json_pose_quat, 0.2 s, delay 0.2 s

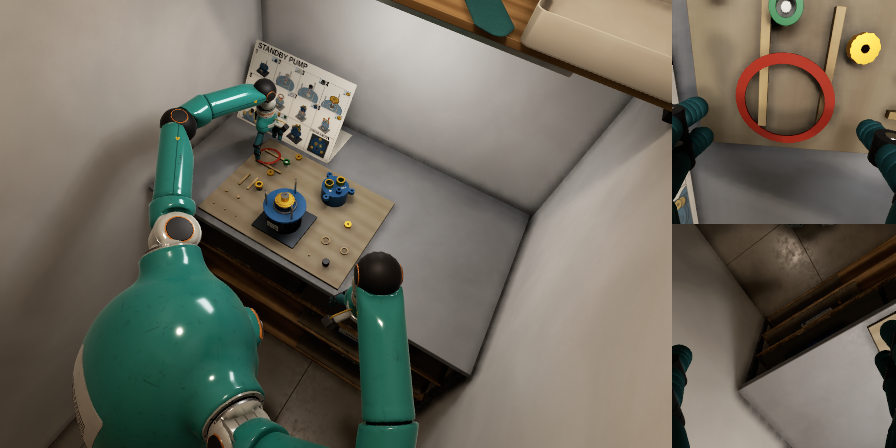R 325 -180 358, 0 0 -100, 0 100 0, 126, tips 0 -75 146, 12 74 147, -12 74 147. L 485 616 76, 1 0 -100, -85 -52 -1, 103, tips 0 61 146, 12 -60 147, -12 -59 147. Base. Camera 72 -377 1145, 36 45 -82, 87 -49 11
{"right": {"position": [0.325, -0.180, 0.358], "rotation": [0.000, 0.000, 1.000, 0.000], "gripper": 0.126, "thumb": [0.000, -0.075, 0.146], "index": [0.012, 0.074, 0.147], "middle": [-0.012, 0.074, 0.147]}, "left": {"position": [0.485, 0.616, 0.076], "rotation": [0.003, -0.873, 0.487, -0.005], "gripper": 0.103, "thumb": [0.000, 0.061, 0.146], "index": [0.012, -0.060, 0.147], "middle": [-0.012, -0.059, 0.147]}, "base": [0.000, 0.000, 0.000]}

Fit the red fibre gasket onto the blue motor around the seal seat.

{"left": {"rotation": [0.002, -0.874, 0.486, -0.006], "gripper": 0.108, "thumb": [0.000, 0.064, 0.146], "index": [0.012, -0.063, 0.147], "middle": [-0.012, -0.062, 0.147]}}
